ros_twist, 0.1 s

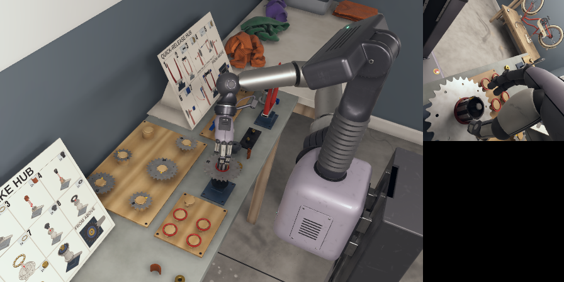R 340 -171 981, 0 0 -100, -38 93 0, 52, tips 13 7 104, 20 71 105, 5 72 105, -8 34 55. Base. Camera 67 703 1816, 26 -71 -66, -90 -42 10

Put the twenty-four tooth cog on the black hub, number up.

twist: {linear: {x: 0.041, y: 0.025, z: 0.007}, angular: {x: -0.16, y: -0.07, z: 0.04}}
gripper: {position: 0.040}
thumb: {thumb_x: 0.000, thumb_y: 0.065, thumb_z: 0.000}
index: {index_x: 0.000, index_y: -0.061, index_z: 0.000}
middle: {middle_x: 0.000, middle_y: -0.061, middle_z: 0.000}
ring: {ring_x: 0.000, ring_y: 0.000, ring_z: 0.000}
cmd_vel: {linear: {x: 0.000, y: 0.000}, angular: {z: 0.00}}
